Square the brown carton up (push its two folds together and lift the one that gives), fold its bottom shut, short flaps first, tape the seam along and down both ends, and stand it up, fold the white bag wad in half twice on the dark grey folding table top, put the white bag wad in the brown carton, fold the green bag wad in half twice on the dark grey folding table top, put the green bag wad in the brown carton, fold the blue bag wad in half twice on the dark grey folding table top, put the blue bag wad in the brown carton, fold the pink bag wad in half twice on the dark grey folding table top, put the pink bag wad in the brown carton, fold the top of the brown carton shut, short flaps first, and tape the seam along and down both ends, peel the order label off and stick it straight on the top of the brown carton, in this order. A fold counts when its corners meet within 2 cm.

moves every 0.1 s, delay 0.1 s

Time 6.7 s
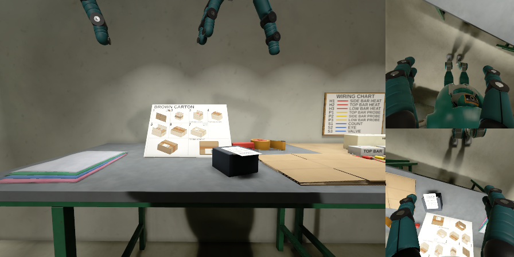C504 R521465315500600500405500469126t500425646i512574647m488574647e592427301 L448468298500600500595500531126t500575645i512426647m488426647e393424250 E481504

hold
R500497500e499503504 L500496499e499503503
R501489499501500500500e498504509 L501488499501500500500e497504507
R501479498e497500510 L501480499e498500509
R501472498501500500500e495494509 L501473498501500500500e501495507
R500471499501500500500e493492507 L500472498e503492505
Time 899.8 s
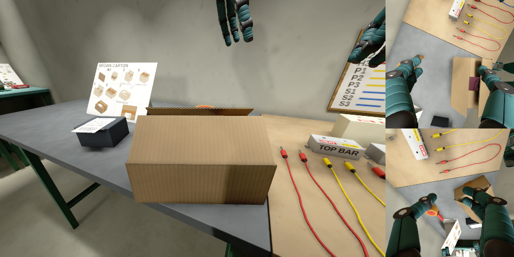C526 R580497322483597520444507418050t500466646i512532646m488533647e623439243 L528486345541591507498508400109t500564645i512437647m488438647e452439288 E502525

R550485513496509498500
R551485513496509499500
R551486514497509499500e495498508
R551486513497509499500e493498512
R549485513497509499500e490498516
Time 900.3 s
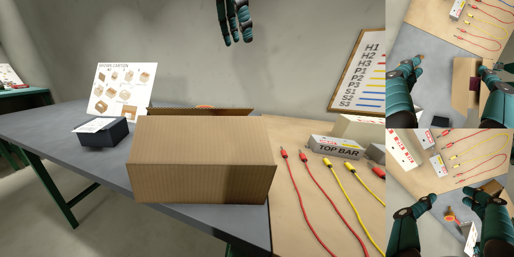C526 R608488328487598516431503428050t500466646i512532646m488533647e623440243 L528486346542591507498509400109t500564645i512437647m488438647e452439288 E502525

R548486513496509499500e485499522
R544485512497508499500
R527492508498505499500
R510499503
hold
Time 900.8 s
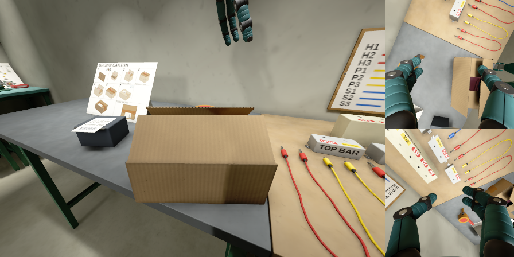C526 R629481333489599512422499437050t500466646i512532646m488533647e616439254 L528486346542591507498509400109t500564645i512437647m488438647e452439288 E502525

hold
hold
hold
R499501501
hold
hold
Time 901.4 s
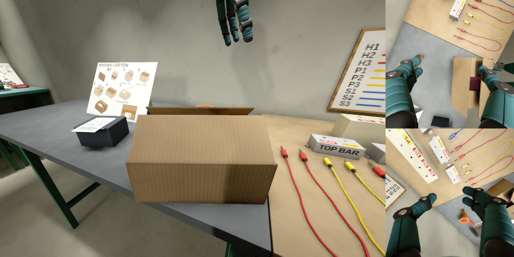C526 R629481333489599512422500437050t500466646i512532646m488533647e616439254 L528486346542591507498509400109t500564645i512437647m488438647e452439288 E502525

hold
B501501503
B505503511
B512507524
B519511538
B524515550
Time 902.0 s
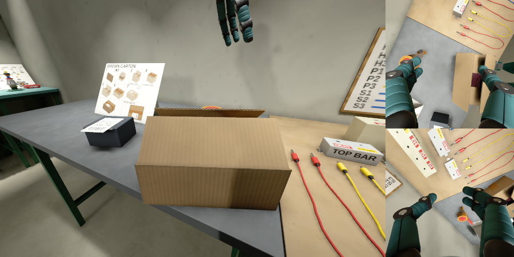C526 R629481333489599513422500437050t500466646i512532646m488533647e616439255 L528486346541591507498509400109t500564645i512437647m488438647e451439289 E502525

R498501504500500500500 B529518559
R499499501 B532520567
B534522572
B535523574
B535523574
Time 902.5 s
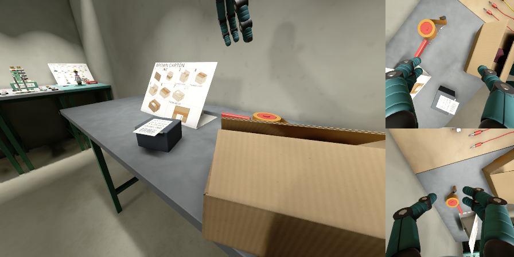C526 R628482333489599513422499437050t500466646i512532646m488533647e616439255 L528486346542591507498509400109t500564645i512437647m488438647e451439288 E502525

B534522572
B531520567
B528518559
B523515549
B518511537
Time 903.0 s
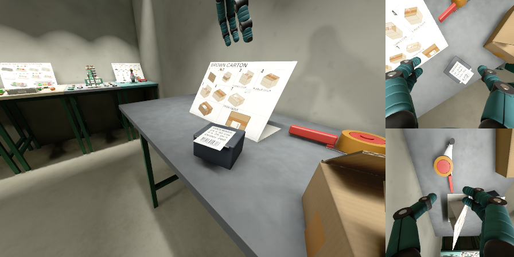C526 R628481333489599512422499437050t500466646i512532646m488533647e618439251 L528486346542591507498508400109t500564645i512437647m488438647e454439287 E502525

B512507525
B506503512
hold
hold
hold
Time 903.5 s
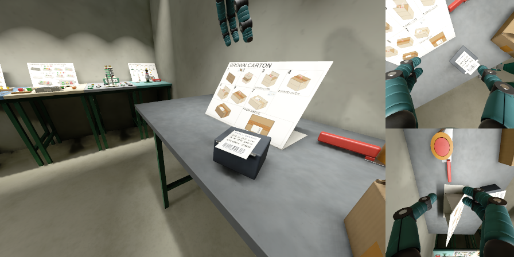C526 R629481333489599513422500437050t500466646i512532646m488533647e616439255 L528486346542591507498508400109t500564645i512437647m488438647e452439288 E502525

hold
hold
hold
hold
R501521499
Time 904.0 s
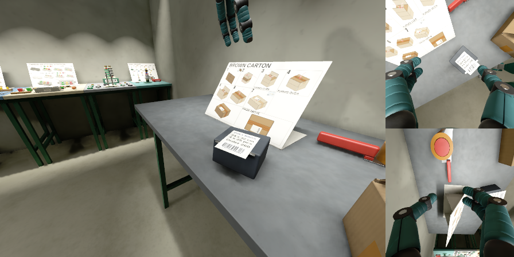C526 R629482333489599513422500437050t500466646i512532646m488533647e616439255 L528486346542591507498508400109t500564645i512437647m488438647e452439288 E502525

R501542500
R502551500
R502549500
R501550499e507513496
R501550499501501500500
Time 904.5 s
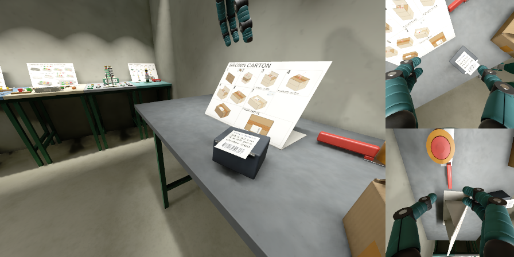C526 R629504333489599512422499437050t500466646i512532646m488533647e621446252 L528486346542591507498508400109t500564645i512437647m488438647e452439288 E502525

R502549500
R502549500
R501550500
R502546500
R501528500
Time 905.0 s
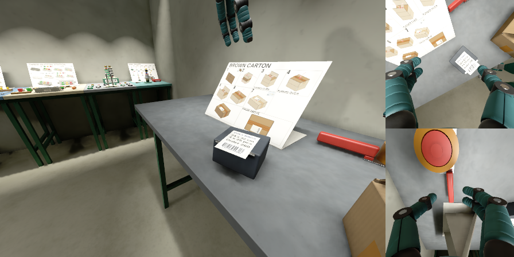C526 R630532333489599513422500438050t500466646i512532646m488533647e623456253 L528486346542591507498508400109t500564645i512437647m488438647e452439288 E502525

R500509500
hold
hold
hold
hold
R501500499
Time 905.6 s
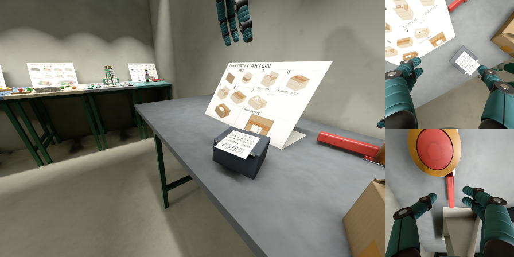C526 R630536333489599513422500438050t500466646i512532646m488533647e623459253 L528486346542591507498508400109t500564645i512437647m488438647e452439288 E502525

R501499499
hold
hold
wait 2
Re502504498
Re503508497
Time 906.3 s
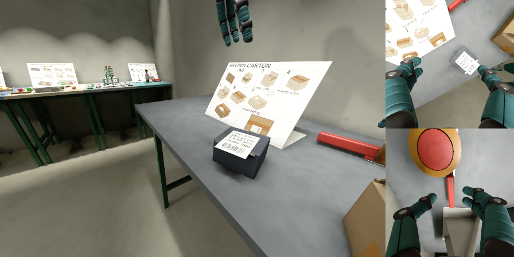C526 R630536333489599513422500438050t500466646i512532646m488533647e623459253 L528486346542591507498508400109t500564645i512437647m488438647e452439288 E502525

R501500500e504512496
Re503511496
Re503513497
Re502512497 L500500500
Re502514497
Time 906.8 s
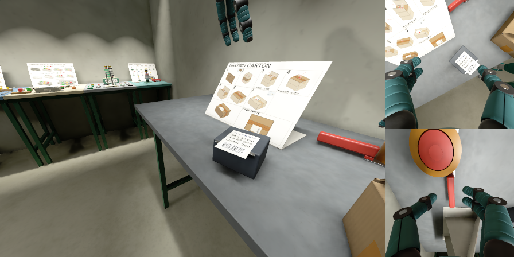C526 R630536333489598514422500438050t500466646i512532646m488533647e625465252 L528486346542591507498509400109t500564645i512437647m488438647e452439288 E502525

R500499501e502514497
R500500500e501515498
Re501514498
Re500514498
Re499516499
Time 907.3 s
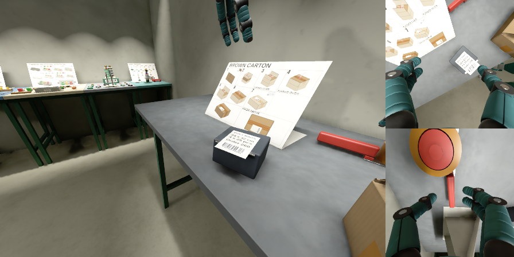C526 R630535333489598514422500438050t500466646i512532646m488533647e626472250 L528486346542591507498509400109t500564645i512437647m488438647e452438288 E502525

Re499514499
hold
hold
hold
hold
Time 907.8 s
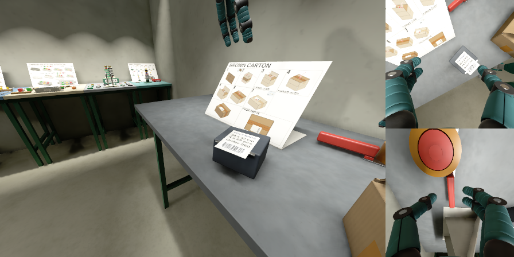C526 R630536333489598513422499438050t500466646i512532646m488533647e626477250 L528486346542591507498508400109t500564645i512437647m488438647e452439288 E502525

hold
R499515500t500505500i500496500m500496500
R498531500i500495500m500495500
R499537499500499499500t500506500m500495500
R499532499t500506500i500495500m500495500
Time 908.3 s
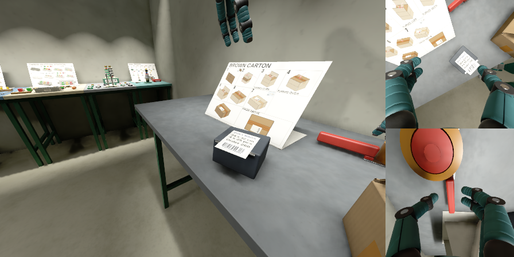C526 R630544333489599513422499438042t500470646i512529646m488529647e625480251 L528486346542591507498508400109t500564645i512437647m488438647e452439288 E502525

R499525499t500506500i500495500m500495500
R500518499t500501500i500499500m500499500
R500514500t500507498i500495499m500495499
R500512500t500501500i500498500m500498500
R500508500t500506498i500496499m500496499
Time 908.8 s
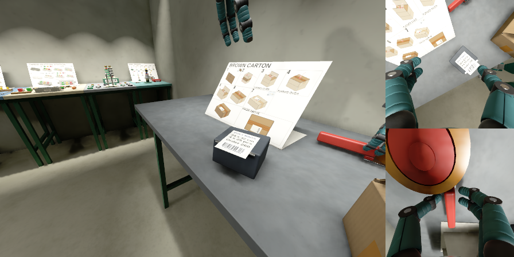C526 R629556332489599513422500437029t500477645i512524646m488524646e624486251 L528486346542591507498509400109t500564645i512437647m488438647e452439288 E502525

Rt500498501i500500501m500500501
hold
Rt500502501i500498501m500497501
Rt500505500i500495500m500494500
Ri500494500m500494500
Rt500505500i500494500m500494500
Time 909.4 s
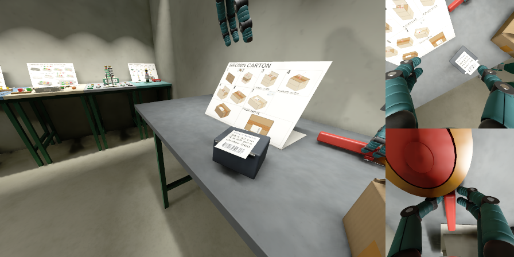C526 R629557332489599513422500437024t500480646i512521647m488520647e624487251 L527486346542591507498508400109t500564645i512437647m488438647e452439288 E502525

Rt500501500i500495500m500497500
Rt500505498i500496498m500495498
Rt500515494i500489496m500488495
Rt500524488i500482492m500481491
Rt500526487i500480492m500480491
Rt500526487i500480491m500479491
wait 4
R500499500
hold
hold
R505494502504502500500
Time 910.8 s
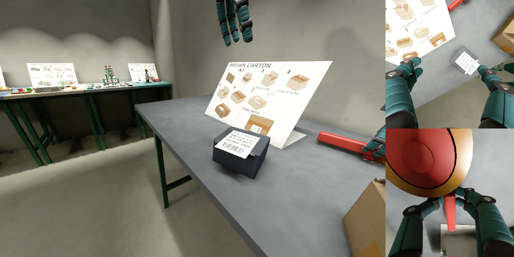C526 R629557332489599513422500437016t500483645i512516646m488516646e624488251 L528486346542591507498508400109t500564645i512437647m488438647e452439288 E502525

R512488503508505499500
R519483504512508497500
R524479504515510495500
R527475504517512494500
R529474502519513493500
